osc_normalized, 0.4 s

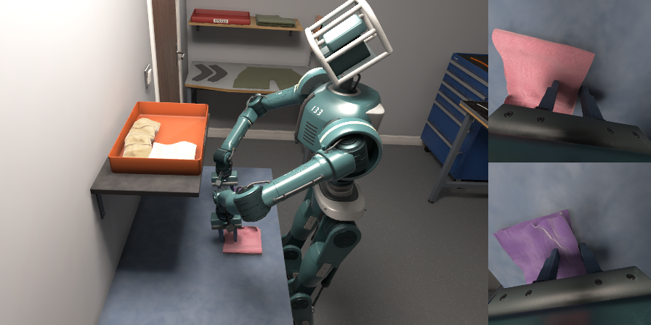R 394 -158 15, -12 1 -99, 99 0 -12, 40. L 379 98 16, -12 1 -99, 99 0 -12, 40. Base. Camera 389 1068 1028, -4 -83 -56, -100 1 6

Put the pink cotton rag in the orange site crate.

[-0.027, 0.001, 0.000, -0.001, 0.054, 0.004, 0.44, -0.024, 0.001, 0.003, -0.003, 0.051, -0.002, 0.39, 0.000, 0.000, 0.000]
